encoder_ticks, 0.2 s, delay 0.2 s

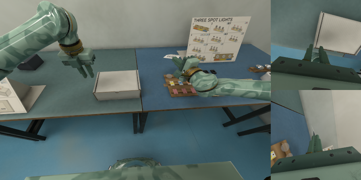R joints 94 66 -107 125 -10 -57 34, 597 -240 174, 97 24 -10, 10 1 99, 0. L joints 94 40 -69 102 137 -135 110, 514 197 165, 1 -1 -100, 0 -100 1, 22. Torso joints 242. Base. Camera 182 -4 468, 60 -4 -80, -6 -100 0
3115,2802,835,3473,1933,1400,2438,0,3114,2508,1263,3210,3604,517,3299,22,242,0,0,2048

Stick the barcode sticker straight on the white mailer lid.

3124,2704,815,3513,1938,1426,2436,0,3114,2508,1263,3211,3605,517,3299,22,242,0,0,2048
